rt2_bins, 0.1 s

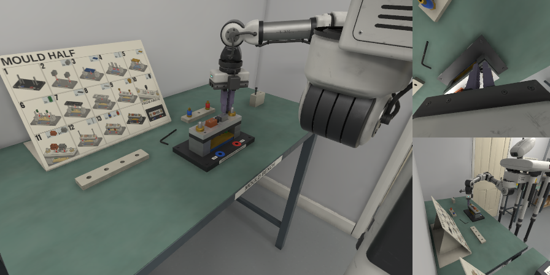R 606 -164 99, 1 0 -100, -43 -90 -1, 9. Base. Camera 137 403 418, 60 -62 -51, -70 -71 4

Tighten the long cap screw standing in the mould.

0 128 128 128 128 128 123 254 128 128 128
